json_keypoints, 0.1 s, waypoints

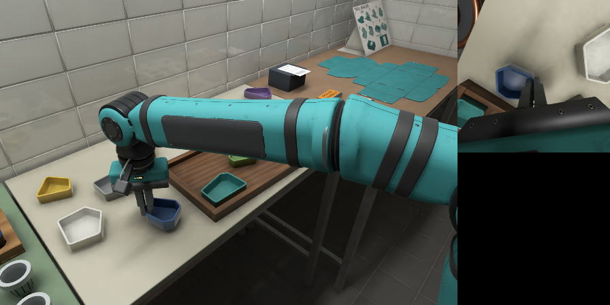R 660 271 38, 0 0 -100, 48 88 0, 4. Camera 146 433 539, 66 -50 -57, -60 -80 0
{"arm": {"points": [660.3, 270.3, 157.8, 654.3, 260.2, 37.8, 665.8, 281.2, 37.8]}}

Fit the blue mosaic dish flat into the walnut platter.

{"arm": {"points": [666.3, 253.3, 199.1, 661.1, 244.6, 79.1, 670.6, 262.4, 79.1]}}
